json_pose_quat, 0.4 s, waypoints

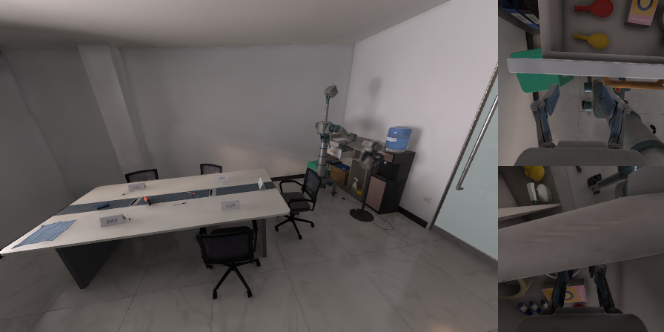R 391 -20 8, -1 0 -100, -96 26 1, 22. L 277 220 116, 24 -1 -97, -7 -100 0, 73. Base. Camera -1889 -2509 1026, 19 91 -36, 97 -22 -6
{"right": {"position": [0.391, -0.020, 0.008], "rotation": [0.001, 0.607, -0.795, -0.003], "gripper": 0.022}, "left": {"position": [0.277, 0.220, 0.116], "rotation": [0.002, 0.992, -0.037, 0.122], "gripper": 0.073}, "base": [0.000, 0.000, 0.000]}

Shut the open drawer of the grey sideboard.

{"right": {"position": [0.391, -0.020, 0.024], "rotation": [0.001, 0.607, -0.795, -0.005]}, "left": {"position": [0.276, 0.220, 0.117], "rotation": [0.003, 0.992, -0.038, 0.120]}, "base": [0.000, 0.000, -0.001]}
